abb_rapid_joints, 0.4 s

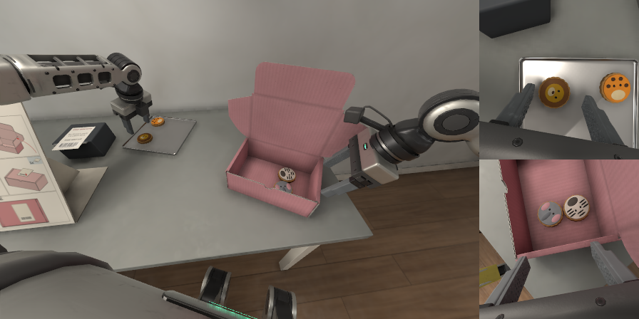R joints 75 56 -74 119 94 -74 -21, 394 -130 107, 6 41 -91, 99 -14 0, 84. L joints 103 61 -117 75 80 -79 98, 497 506 71, 5 34 -94, 99 -14 0, 66. Torso joints 327. Base. Head 15 48. Camera 117 20 419, 65 17 -74, 25 -97 0
T_ROB_R: MoveAbsJ [75.4,55.9,-73.6,119.0,93.6,-74.4,-21.2], vmax, fine, tool0;
T_ROB_R: g_MoveTo 83.6;
T_ROB_L: MoveAbsJ [103.3,60.9,-116.9,75.4,80.0,-79.1,98.0], vmax, fine, tool0;
T_ROB_L: g_MoveTo 65.7;
Set_torso [327.5];
Set_base [0.0,0.0,0.0];
Set_head [14.8,47.5];

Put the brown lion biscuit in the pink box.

T_ROB_R: MoveAbsJ [75.4,56.0,-73.5,119.1,93.6,-74.4,-21.2], vmax, fine, tool0;
T_ROB_L: MoveAbsJ [97.4,60.1,-117.0,74.5,78.7,-73.8,100.2], vmax, fine, tool0;
Set_base [0.0,-0.1,0.0];
